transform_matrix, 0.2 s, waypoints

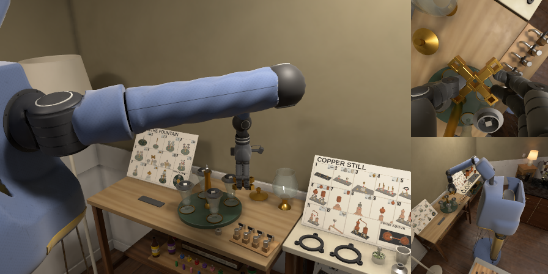R 726 -504 191, 0 0 -100, -98 -22 0, 44, tips 0 -34 176, 15 33 178, -15 32 178. Base. Camera -539 -864 891, 87 36 -35, 36 -93 -6
matrix: 0.220 -0.976 0.004 0.726 -0.975 -0.220 -0.004 -0.504 0.005 -0.003 -1.000 0.191; gripper: 0.044; thumb: 0.000 -0.034 0.176; index: 0.015 0.033 0.178; middle: -0.015 0.032 0.178
base: 0.000 0.000 0.000

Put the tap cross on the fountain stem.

matrix: 0.126 -0.992 -0.006 0.734 -0.992 -0.126 -0.005 -0.448 0.004 0.007 -1.000 0.227; gripper: 0.030; thumb: 0.000 -0.019 0.173; index: 0.015 0.021 0.175; middle: -0.015 0.022 0.175
